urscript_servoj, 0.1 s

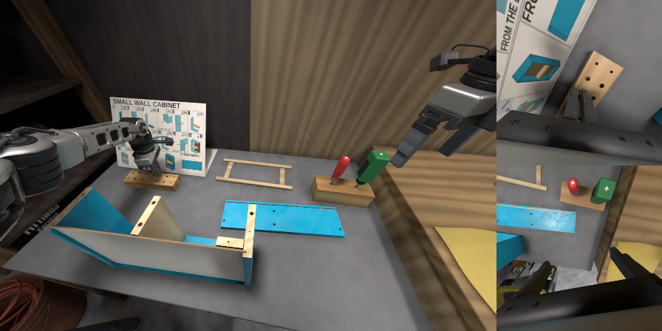R joints 121 73 -100 114 107 -105 -153, 359 -330 341, 0 0 -100, 26 -97 0, 109. L joints 79 31 -106 35 -77 69 -79, 583 363 55, 1 0 -100, -99 -14 -1, 6. Torso joints 464. Base. Head 0 44. Camera 122 0 541, 72 0 -70, 0 -100 0
servoj([2.1203, 1.2765, -1.7410, 1.9886, 1.8607, -1.8331, -2.6666]) # right
rq_move(2) # right
servoj([1.3750, 0.5401, -1.8584, 0.6140, -1.3454, 1.2015, -1.3766]) # left
rq_move(241) # left
set_torso([0.464])
set_base([0.000, 0.000, 0.0000])
set_head([0.0002, 0.7695])

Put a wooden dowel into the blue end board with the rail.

servoj([1.4223, 0.5792, -1.8634, 0.6922, -1.3569, 1.2275, -1.3436]) # left
rq_move(255) # left
